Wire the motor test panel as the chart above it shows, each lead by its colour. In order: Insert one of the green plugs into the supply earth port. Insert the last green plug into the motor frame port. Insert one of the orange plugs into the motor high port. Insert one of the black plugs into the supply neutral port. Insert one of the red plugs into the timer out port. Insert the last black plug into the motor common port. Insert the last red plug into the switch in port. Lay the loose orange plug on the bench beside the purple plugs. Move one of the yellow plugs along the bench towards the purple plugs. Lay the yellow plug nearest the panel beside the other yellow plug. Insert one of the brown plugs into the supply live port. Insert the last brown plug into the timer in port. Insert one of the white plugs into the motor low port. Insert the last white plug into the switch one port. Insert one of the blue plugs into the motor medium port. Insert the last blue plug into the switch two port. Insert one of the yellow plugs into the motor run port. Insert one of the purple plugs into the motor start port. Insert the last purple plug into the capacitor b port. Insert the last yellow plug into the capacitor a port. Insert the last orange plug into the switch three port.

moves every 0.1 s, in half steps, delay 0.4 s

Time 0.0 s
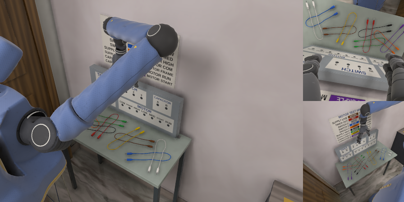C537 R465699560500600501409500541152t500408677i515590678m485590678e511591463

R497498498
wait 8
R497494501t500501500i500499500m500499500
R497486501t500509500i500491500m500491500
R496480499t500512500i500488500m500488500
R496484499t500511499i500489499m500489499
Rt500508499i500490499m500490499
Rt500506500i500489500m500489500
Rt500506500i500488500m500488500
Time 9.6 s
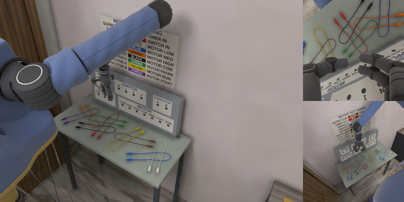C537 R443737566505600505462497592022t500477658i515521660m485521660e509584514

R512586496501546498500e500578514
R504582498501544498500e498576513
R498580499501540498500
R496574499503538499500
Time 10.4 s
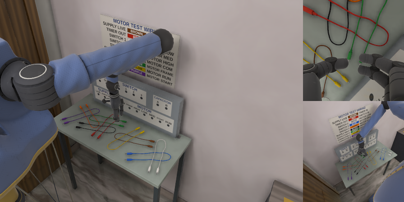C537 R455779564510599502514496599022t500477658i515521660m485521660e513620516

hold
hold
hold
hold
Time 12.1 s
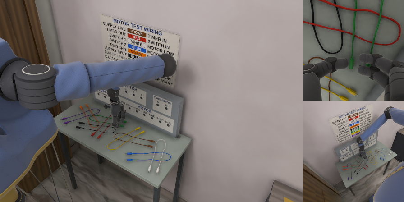C537 R456790562511599501526496597022t500477658i515521660m485521660e518644507

R497502498m500501501
Rt500505500i500496500m500497501
R498502499499500502500t500506500i500495500m500496501
Ri500495500
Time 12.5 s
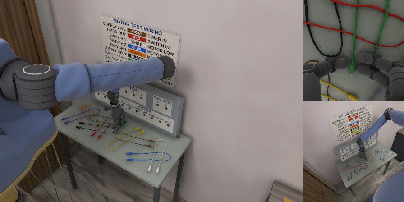C537 R456793562511599502526495597022t500477658i515521660m485521659e517645507

Rt500503500i500495500m500496500
Rt500503500i500495500m500496500
Rt500503500i500495500m500496501
Rt500503500i500495500m500497501
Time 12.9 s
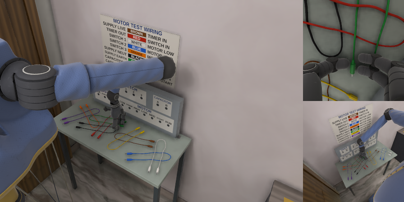C537 R456793562511599503526495597014t500482658i515518660m485518660e518645507

Rt500499500i500495500m500502501
Ri500495500
Ri500494500
Ri500494500
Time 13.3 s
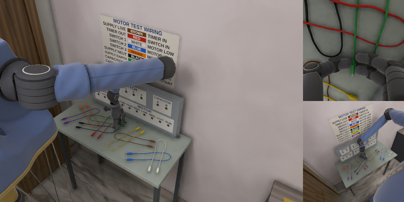C537 R456793562511599503526495597005t500485659i515512660m485513659e518645507

Rt500503499i500498499m500500501
Rt500509496i500495496m500495499
Rt500515492i500491493m500490496
R498502499t500515491i500489492m500489495
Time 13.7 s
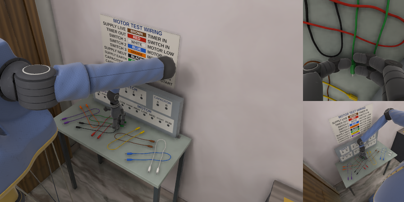C537 R456793562511599503526495597005t500483659i515507661m485514659e518645507

R498494499t500515491m500489495
R498484499i500489493
R495470497499496502500t500513492i500490494
R491460492500490500500t500511494i500492496m500491496
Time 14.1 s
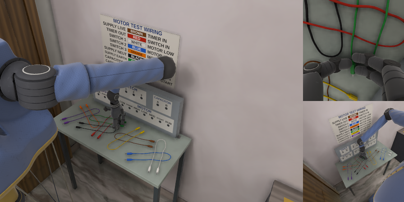C537 R456793562511599503526495597001t500486658i515505660m485514659e518645507

R492462490500488500500e508472496
R494468491498490499500i500491495
R496480495t500511493
hold
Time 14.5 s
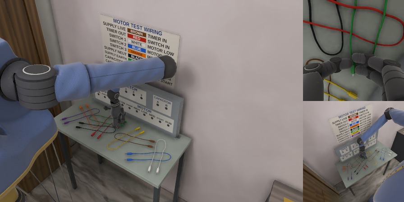C537 R456789562510599502523495597001t500487659i515505660m485514660e519642506

R497498501
hold
hold
hold
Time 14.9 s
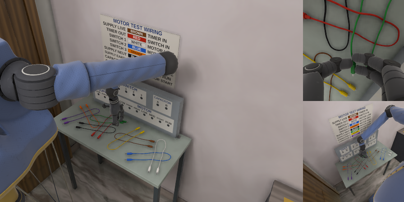C537 R455783560511599502518496598001t500487659i515506660m485514660e520639506

hold
R496496499
hold
hold
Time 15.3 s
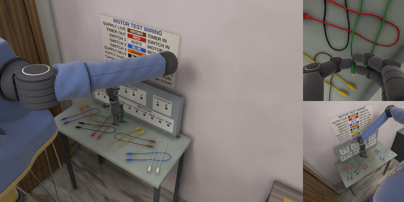C537 R455784560511599502518496598001t500487659i515506660m485514660e519639506

hold
R493484503500492500500t500514491i500488493m500488494
R488466507500482500500m500487494
R479446513500472500500
R472432520500462500500t500515490e495454514
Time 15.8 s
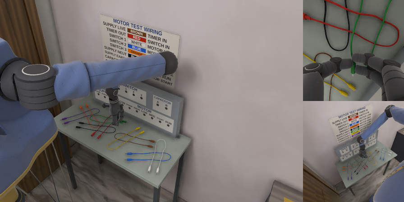C537 R455783560511599502518496598001t500487659i515506660m485514660e519639506

R454432536498456499500t500516490i500487492m500486493e477454537
R433442551497454498500t500518488i500485491m500485492e455460562
R419466566498456496500t500520486i500484489m500483490e441476576
R414486569498456496500t500521485i500483489m500482490e431490579
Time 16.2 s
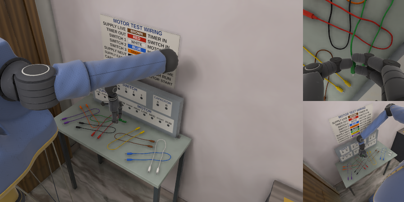C537 R452775563510599504501496600000t500487659i515505661m485514660e519631508

R411500570499448497500t500519487i500485490m500483491e426498576
R414504569499440497500t500520486i500484490e429500568
R419508568499438497500t500521485i500484489m500481490e431500562
R428510567501442498500e435504553
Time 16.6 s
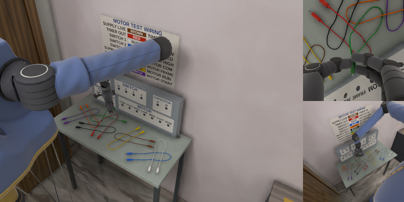C537 R437765575510599506467497594000t500487660i515504660m485514661e505625524

R454516561501458498500e454508536
R484520552503476499500e472516520
R503522538502490501500e487518508
R512518525
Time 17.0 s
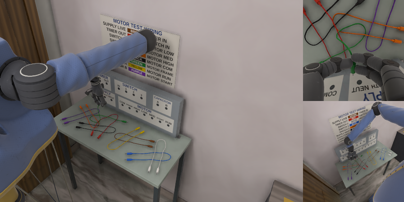C537 R419767591509599509429500570000t500487660i515504661m485514661e489625539

R508508513t500520486i500484490m500482490
Rt500517489i500487492m500485492
Rt500516489i500488492m500486492
hold
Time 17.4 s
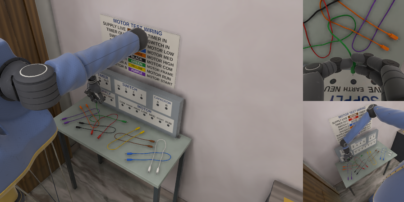C537 R416772601507599510418500558000t500487660i515504661m485514661e484627542

R500496500501500498500
R505494511504500498500
R508492520504500498500
R508494517
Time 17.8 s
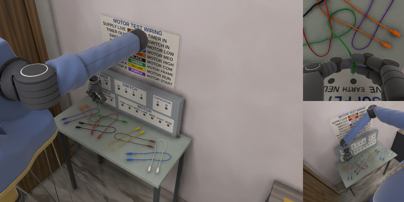C537 R416773603507599511418500558000t500487660i515504661m485514661e484627542

R504500512
R503504509
R503504507
R504500508
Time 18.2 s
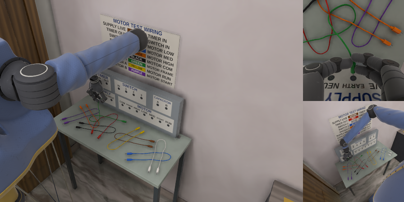C537 R418772606508599513418500558000t500487660i515504661m485514661e484627542

R507498512t500517488i500487491m500485492
R507498515t500519487i500485490m500484491
R507498515t500521485i500484489m500482490
R510496517t500522484i500483488m500481489
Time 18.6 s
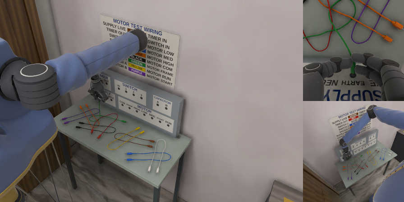C537 R419773608508599513418500558000t500487660i515504661m485514661e484628542

R510498517
R509496516
R509496516501500498500e495496504
Re495492504
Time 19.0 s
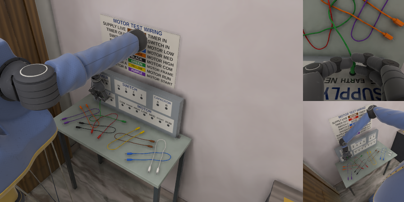C537 R421773610508599513418500557000t500487660i515504661m485513661e483628542

hold
hold
R505496511t500518487i500488491m500485492
R501496506t500507494i500501496m500494496
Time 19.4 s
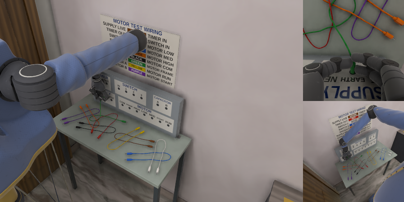C537 R421773610509599513418500557000t500487660i515503661m485513661e483627543

R499498502t500496498i500513499m500503499
R498498499t500493498i500514499m500506499
Rt500492500i500514500m500506500
R495494497i500506501
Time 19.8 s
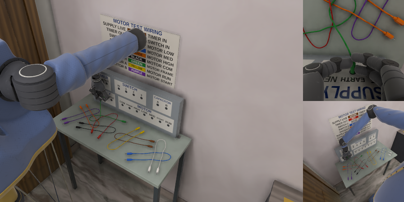C537 R421773610509599513418500557000t500487660i515504661m485513661e483627543

R493482495t500499500
R495470494t500499500
R493462478500506500500t500498500i500502500m500502500
R488462458500514500500
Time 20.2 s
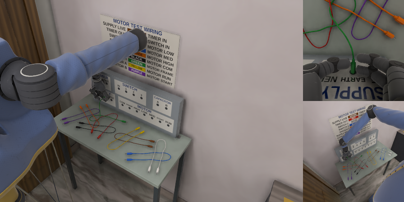C537 R421773610509599513418500557015t500480658i515517659m485518660e483627542

R490470433500528500500t500499500e526488484
R499484410499542502500e534502475
R528496410501554503500e557518456
R561502425503562507500e574520437
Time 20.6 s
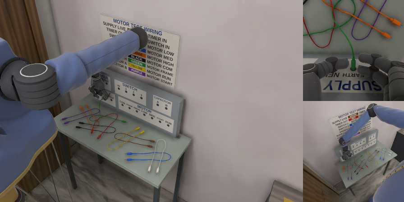C537 R420767607509599513420500560021t500478658i515520660m485520660e486623541

R586506442506556509500e587520419
R597510450509544508500e590518407
R598512456510538507500e585516403
R594516462510536507500e574518405
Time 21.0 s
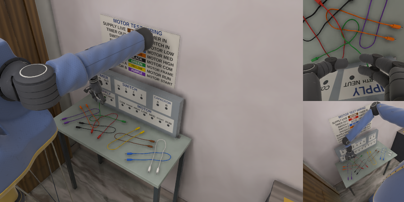C537 R424764589511599511446497584022t500477658i515522660m485521660e498625531

R580530468509536504500
R567544473508534503500
R540558484504534501500
R516566494503536499500e493552500
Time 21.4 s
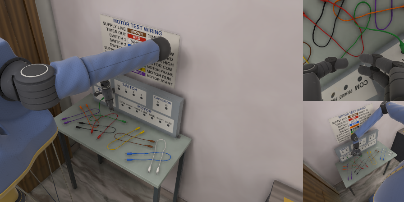C537 R446767578509599514478488597022t500477658i515522660m485521660e517628511

R500558500501530498500e485542514
R496542499500522500500
R497524501500514500500
hold
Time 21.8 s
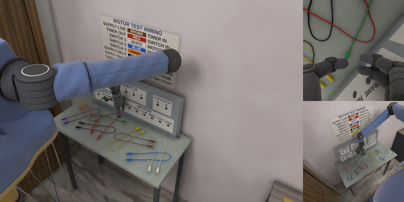C537 R458776574510598517502483599022t500477658i515522660m485521660e522635503

Rm500501500
hold
Rm500502501
R499506502499502502500
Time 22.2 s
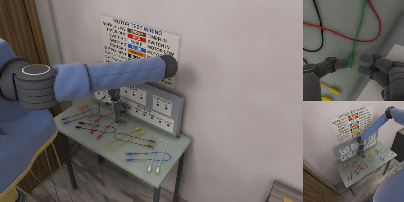C537 R459787574513598515520482596022t500477658i515522660m485521660e520643505

R500518500499504502500
R500524500497504501500m500502500
R499524502
R499516502
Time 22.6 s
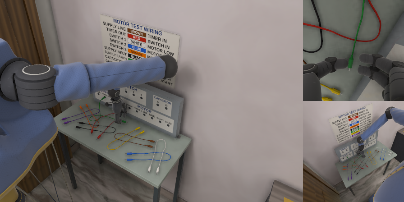C537 R459788574514598516520482596022t500477658i515522660m485521660e520643505

hold
R499500502t500504501i500495500m500496500
Rm500495500
Rt500504501i500495500m500495500
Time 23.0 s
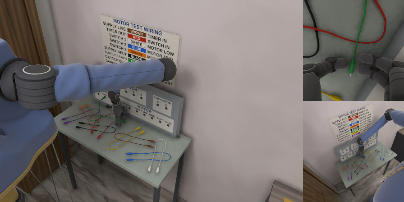C537 R459793573514598515522482596022t500477658i515522660m485521660e518647505

Rt500503501i500495500m500495500
Ri500495500m500495500
Rt500502501i500495500m500495500
Rt500503501i500495500m500495500
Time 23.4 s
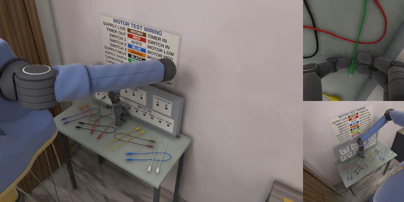C537 R459793574514598515522483596013t500481658i515517660m485517660e518647506

Rt500504501i500495500m500498500
Rt500498500i500494499m500500499
Ri500494499m500500499
Ri500494499
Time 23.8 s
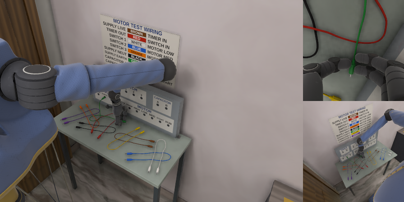C537 R459793574513598514522483596005t500484658i515512660m485512661e518647506

Rt500501500i500499499m500499499
R497496498t500504499i500499498m500497498
R497488498m500497499e503490499
R497476498500498500500
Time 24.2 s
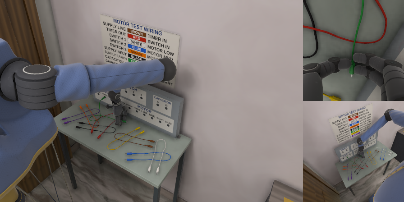C537 R459793574513598514522483596004t500483658i515506660m485513660e518647506

R495464494500492500500t500504499i500498499m500496499
R492460490500488500500t500504498i500497499m500496498
R494462491500490500500t500505498m500495498
R493470493500492500500t500506497i500496498
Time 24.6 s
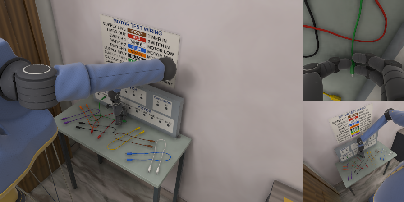C537 R459791574513598514522483596003t500484658i515507660m485513660e519645506

Ri500496498m500494497
Rt500507497i500495498
R497498501t500507496i500495497m500493496
Rt500508496i500494497
